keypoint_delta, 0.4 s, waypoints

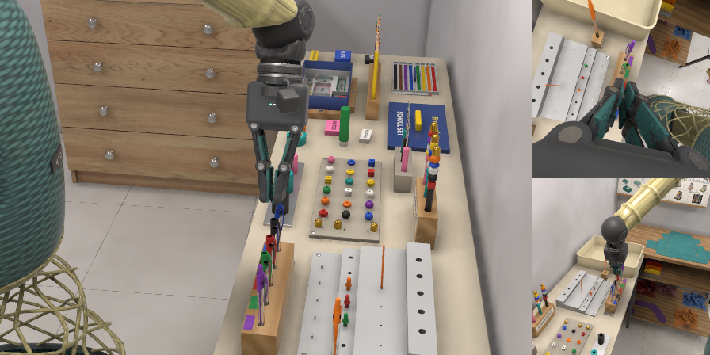R 8 545 864, -6 91 -42, -99 0 15, 5. Camera 744, 0 52 85, 100 0 0

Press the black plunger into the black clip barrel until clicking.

R500507500496501500505501499
